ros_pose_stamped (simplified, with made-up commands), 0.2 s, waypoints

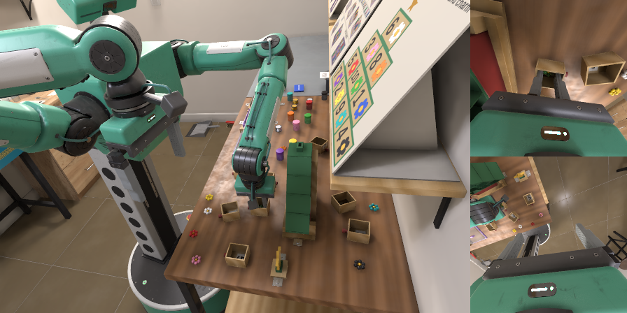R 461 -351 400, 0 0 -100, 0 -100 0, 110. L 497 -56 31, -3 21 -98, -98 -18 -1, 24. Base. Camera 781 -629 697, -41 69 -59, 90 41 -14
right_pose: {position: {x: 0.4606, y: -0.3506, z: 0.4002}, orientation: {x: -1.000, y: 0.000, z: 0.001, w: 0.001}}
right_gripper: {position: 0.1100}
left_pose: {position: {x: 0.4965, y: -0.0557, z: 0.0311}, orientation: {x: -0.765, y: 0.636, z: 0.079, w: 0.071}}
left_gripper: {position: 0.0240}
base: {forward: 0.0000, left: 0.0000, turn_left: 0.000}

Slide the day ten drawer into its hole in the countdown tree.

right_pose: {position: {x: 0.4605, y: -0.3505, z: 0.4003}, orientation: {x: -1.000, y: 0.000, z: 0.001, w: 0.000}}
left_pose: {position: {x: 0.4967, y: -0.0564, z: 0.0508}, orientation: {x: -0.771, y: 0.629, z: 0.075, w: 0.067}}
base: {forward: 0.0001, left: 0.0000, turn_left: 0.000}
